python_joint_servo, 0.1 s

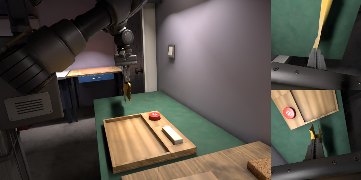R joints 122 -5 -105 92 -70 31 -62, 463 39 218, 0 1 -100, -94 33 0, 3. L joints 126 30 -122 97 -74 29 44, 545 272 217, 0 0 -100, -94 33 0, 2. Torso joints 724. Base. Camera 132 -747 393, 42 87 -27, 89 -45 -6
right.servo_j([2.135, -0.093, -1.828, 1.612, -1.224, 0.546, -1.074])
right.gripper.move(0.003)
left.servo_j([2.198, 0.520, -2.135, 1.696, -1.285, 0.500, 0.760])
left.gripper.move(0.002)
torso.move(0.724)
base.move(0.000, 0.000, 0.000)

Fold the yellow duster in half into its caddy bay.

right.servo_j([2.134, -0.095, -1.828, 1.611, -1.226, 0.547, -1.069])
right.gripper.move(0.006)
left.servo_j([2.197, 0.519, -2.135, 1.695, -1.285, 0.499, 0.759])
left.gripper.move(0.000)
base.move(-0.020, 0.001, -0.105)
